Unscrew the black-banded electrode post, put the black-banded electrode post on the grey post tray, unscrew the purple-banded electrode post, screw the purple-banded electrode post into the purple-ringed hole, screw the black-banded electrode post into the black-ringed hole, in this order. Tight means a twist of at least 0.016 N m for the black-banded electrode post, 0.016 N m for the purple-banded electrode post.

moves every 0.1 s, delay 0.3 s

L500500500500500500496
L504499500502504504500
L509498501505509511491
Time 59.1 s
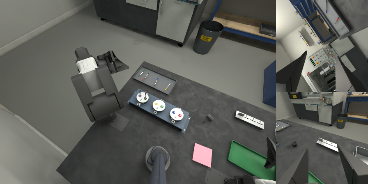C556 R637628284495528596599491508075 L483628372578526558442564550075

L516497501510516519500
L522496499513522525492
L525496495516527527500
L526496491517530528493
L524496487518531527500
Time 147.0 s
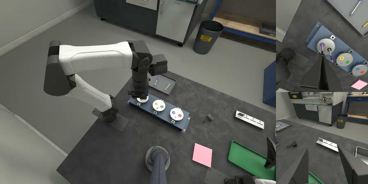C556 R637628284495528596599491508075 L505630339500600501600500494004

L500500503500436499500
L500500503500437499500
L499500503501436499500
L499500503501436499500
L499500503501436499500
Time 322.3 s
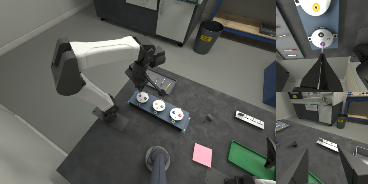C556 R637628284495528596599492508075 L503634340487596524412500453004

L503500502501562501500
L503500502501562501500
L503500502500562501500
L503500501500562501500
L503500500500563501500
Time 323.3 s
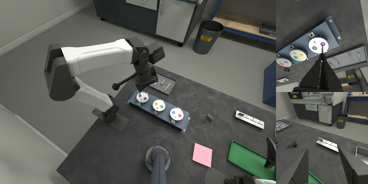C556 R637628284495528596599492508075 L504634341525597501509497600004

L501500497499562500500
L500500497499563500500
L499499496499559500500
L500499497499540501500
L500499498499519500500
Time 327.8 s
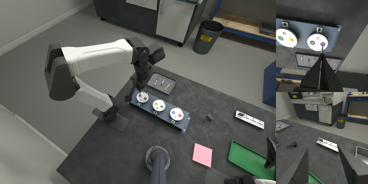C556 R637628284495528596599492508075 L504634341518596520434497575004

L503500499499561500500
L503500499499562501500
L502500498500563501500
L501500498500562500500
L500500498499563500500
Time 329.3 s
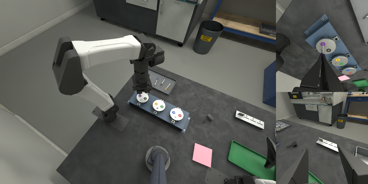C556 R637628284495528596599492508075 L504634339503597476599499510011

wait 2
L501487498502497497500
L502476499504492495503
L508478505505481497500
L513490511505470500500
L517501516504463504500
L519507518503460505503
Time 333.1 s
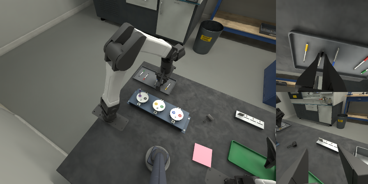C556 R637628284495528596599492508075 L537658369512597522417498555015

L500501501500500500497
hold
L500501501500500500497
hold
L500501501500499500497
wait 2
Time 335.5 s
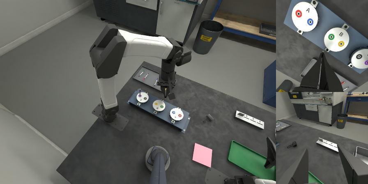C556 R637628284495528596599492508075 L535639328511599490402512513004

L496507461487486505500
L497515482492491503500
L498517498496495501500
L499512503498498500500
hold
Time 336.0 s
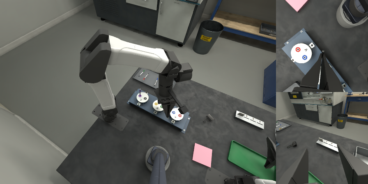C556 R637628284495528596599491508075 L534638304509595469401504483004

hold
hold
L499501503499500500509
L497500506
L497496506502500500500
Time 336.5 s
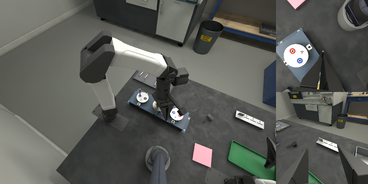C556 R637628284495528596599492508075 L533642305509594467402503480004

L497492505505501501500
L498490508508501502500
L497489511510500503500
L496489513511499503509
L496490514512499503500
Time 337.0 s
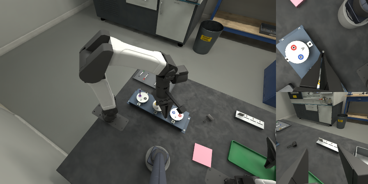C556 R637628284495528596599492508075 L532640307508595471402503481005

L496492515512500503500
L496494515512500503500
L496495516512500503500
L496496516511499503500
L496498514510499503500
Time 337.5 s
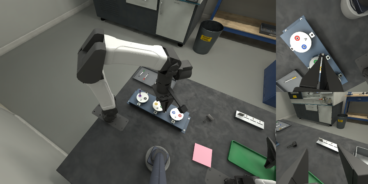C556 R637628284495528596599492508075 L531635314504599490402502481005

L497499511508499502500
L498500508505500502500
hold
hold
hold
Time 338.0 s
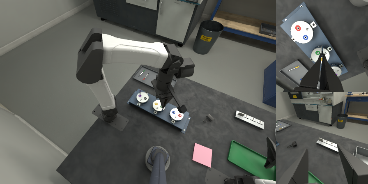C556 R637628284495528596599492508075 L530634318501600500402501481005

L499490498502500500506
L500477494502499500500
L500462490501496497500
L497452490500493492500
L484452499499486484500
L470459511498479478500
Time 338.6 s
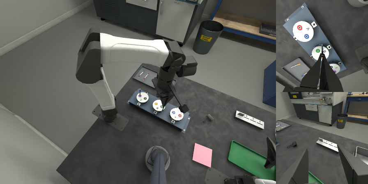C556 R637628284495528596599492508075 L530627316502600501402502479004

L460474523496474479500
L459492531494472486500
L469514535493472498500
L478531536492473509500
L486537533492477515500
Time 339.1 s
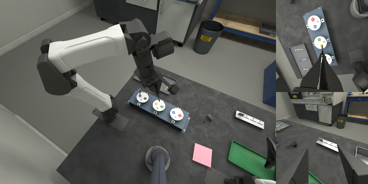C556 R637628284495528596599492508075 L517611323529596504419527448004

L492536528494481517500
L496530522496486514500
L497522517498490510500
L499512510499494506500
hold
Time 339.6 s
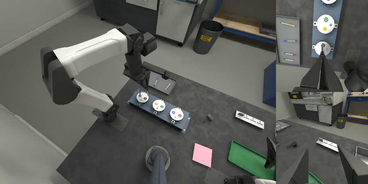C556 R637628284495528596599492508075 L510626337508600501439506421004

L500502502
hold
L500501500
L499503494501501500500
L498505489
L499504490501501500500
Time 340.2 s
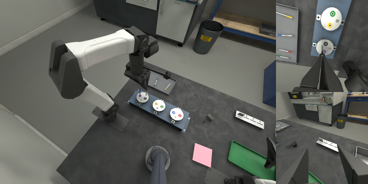C556 R637628284495528596599492508075 L510629339503600500443501418004

hold
hold
L500501501501500500500
hold
hold
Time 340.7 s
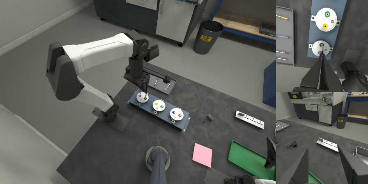C556 R637628284495528596599491508075 L509631336502600500442502419004

L500502503
L499503504
L499503504
L499503503
L500503501
L501503501
L501503501
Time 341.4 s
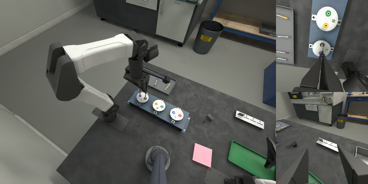C556 R637628284495528596599492508075 L509632336503600500442502419004

hold
hold
L501503503501514501500
L501502504501528501500
L502502504500537501500
L502502503500541501500
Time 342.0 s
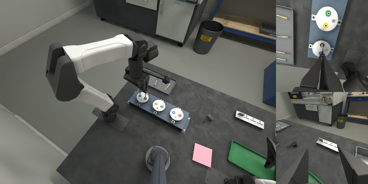C556 R637628284495528596599492508075 L509632336503600500437502422004

L503502503501550501500
L504502503501559501500
L505502503501564501500
L505501502500565501500
L505501501500566501500
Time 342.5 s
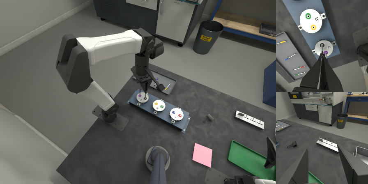C556 R637628284495528596599492508075 L510632337500600499400500496004

L505501500499566501500
L505501499499565501500
L505501498500565501500
L504501497500565500500
L503501496499565501500
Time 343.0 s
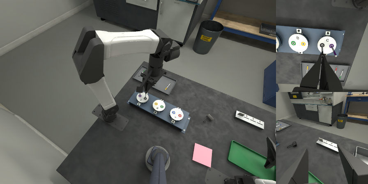C556 R637628284495528596599492508075 L511632337497600499441499581004

L502501496499565501500
L502500495499564501500
L501499495499566501500
L500498495499566501500
L500498495499565500500
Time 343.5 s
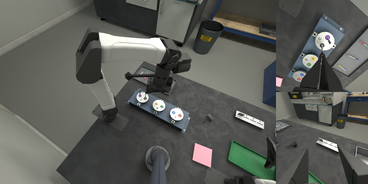C556 R637628284495528596599492508075 L512632336497600503542499591004

L499497496499564500500
L497497498499564500500
L497496499499561500500
L497497499500542500500
L498497500501519500500
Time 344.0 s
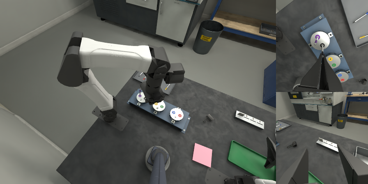C556 R637628284495528596599492508075 L512631334500600504600500496004

hold
hold
L499498500500501500510
hold
hold
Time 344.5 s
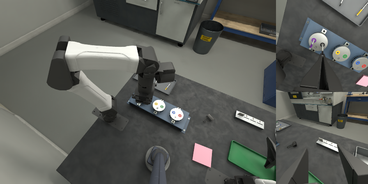C556 R637628284495528596599492508075 L511631334501600504596500471004

hold
L499500501498488500500
L500501502492466500500
L501503502487448499500
L502504502485440496500
L502504503486438493500
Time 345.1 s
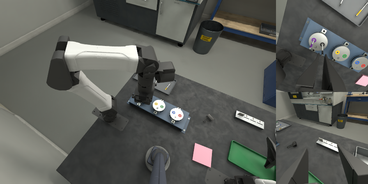C556 R637628284495528596599492508075 L511631334501600502598499480014

L502504503487438491500
L502503502491438491500
L502501501496439494500
L502500501498438496500
L501500501500439498500
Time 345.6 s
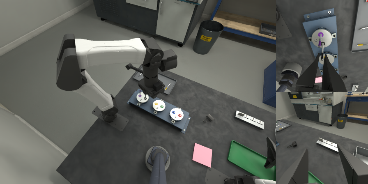C556 R637628284495528596599492508075 L512632336517598487570497571014

L500500501500438498500
L499500502501437499500
L499500502501438499500
L498500501501438499500
L498499501501438498500
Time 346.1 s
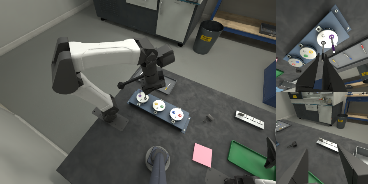C556 R637628284495528596599491508075 L512633336524597509476497597014

L497499500501437499500
L498500500501438499500
L498500500501438499500
L498500500501438499500
L498499499501439499500
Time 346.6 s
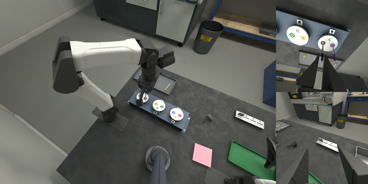C556 R637628284495528596599492508075 L511632336506596527405498530014

L499499499501451499496
L499500500501472500500
L500500500500490500496
hold
hold
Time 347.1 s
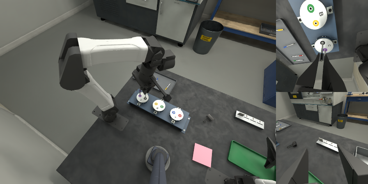C556 R637628284495528596599492508075 L510632336484596523418500443014

hold
L500500500500499500497
hold
L500500500499500500497
hold
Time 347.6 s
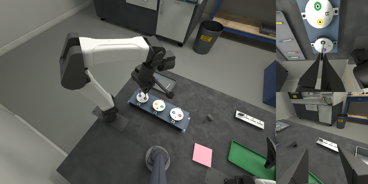C556 R637628284495528596599492508075 L510632336483596522421500439005

L500500500500513500500
L501500501500535500504
L501500502500554501500
L501500502499562501500
L502500502499564501500
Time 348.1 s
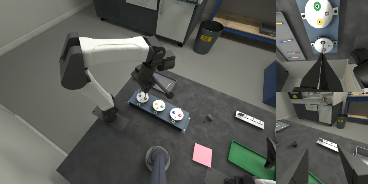C556 R637628284495528596599492508075 L510632336485596524415500448004

L502500502500564501500
L503500501500565501500
L503500501500564501500
L504500501500565501500
L504500500501565500500
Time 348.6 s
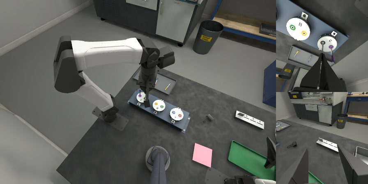C556 R637628284495528596599492508075 L511632337513596524416498554004

L504500500501565500500
L503500499500565500500
L503500499500565500500
L502500498499565500500
L502501497499566500500
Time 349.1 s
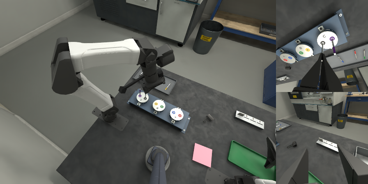C556 R637628284495528596599492508075 L511632337525597504496497600004

L501501497499566501500
L500501497499566501500
L499500497499565501500
L499500497499552500500
L499500498499529500500
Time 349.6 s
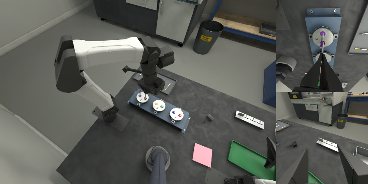C556 R637628284495528596599492508075 L512633336514597480586498552004

hold
hold
L501500499499500500510
hold
hold
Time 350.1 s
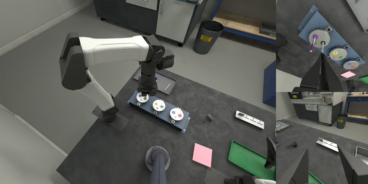C556 R637628284495528596599492508075 L511633335500597476600499496004

hold
L500500499499496500500
L501500500500476499500
L502500500500453499500
L502500501500440498500
L502500501500436498500
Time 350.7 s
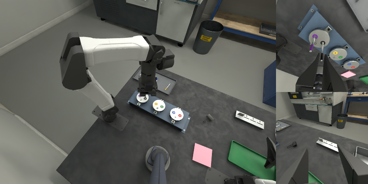C556 R637628284495528596599492508075 L511633335503597476600499507014

L502500501500436498500
L502500501500436498500
L501500502500435498500
L500500502500436498500
L500500502500436498500
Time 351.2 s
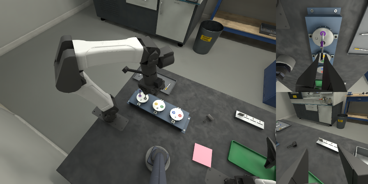C556 R637628284495528596599492508075 L512633336524597491545497589014

L499500502500435498500
L499500501500435499500
L498500501500435499500
L498500501501435499500
L497500500501436499500
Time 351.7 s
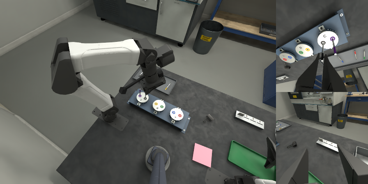C556 R637628284495528596599492508075 L511633336521596517445497583014

L497499500501436499500
L497499499501436499500
L498500499501436499500
L499500499501439499496
L499500500501458500500
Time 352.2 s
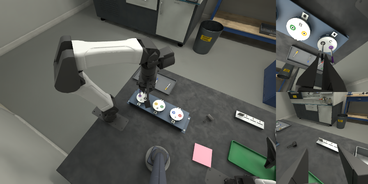C556 R637628284495528596599492508075 L510633336500596527400499503014

L499500500500480500497
L500499500500495500500
L501499500500499500497
hold
L500499500500504500500
